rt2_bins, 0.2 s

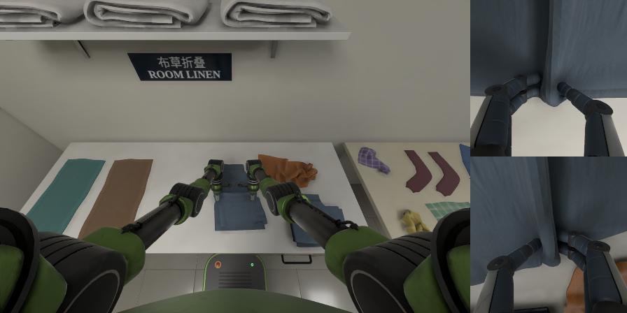R 504 -100 818, 1 0 -100, 100 0 1, 20, tips 0 -19 144, 12 18 145, -12 18 145. L 503 103 819, 1 0 -100, -100 0 -1, 27, tips 0 22 144, 12 -21 145, -12 -22 145. Base. Head 0 55. Camera 104 0 1803, 57 0 -82, 0 -100 0

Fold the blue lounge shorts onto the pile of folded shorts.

0 128 128 128 128 128 128 165 128 124 128 128 132 128 128 132 128 128 128 128 128 128 128 165 128 131 127 128 125 128 128 125 128 128 128 128 128 128
